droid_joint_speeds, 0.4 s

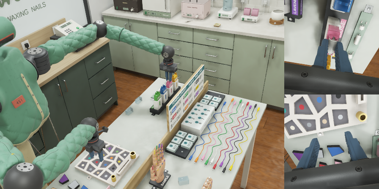R joints 94 31 -115 130 -103 70 23, 513 -21 149, 0 0 -100, 98 -21 0, 50. L joints 83 80 -98 86 90 -75 -97, 692 761 160, 0 0 -100, -97 23 0, 15. Torso joints 825. Base. Camera 1163 -902 1246, -31 76 -57, 94 32 -9

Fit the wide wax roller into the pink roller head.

[0.00, 0.00, 0.00, 0.00, 0.00, 0.00, 0.00, 0.54, 0.00, 0.00, 0.00, 0.00, 0.00, 0.00, 0.00, 0.67, 0.000, 0.000, 0.000, 0.000]
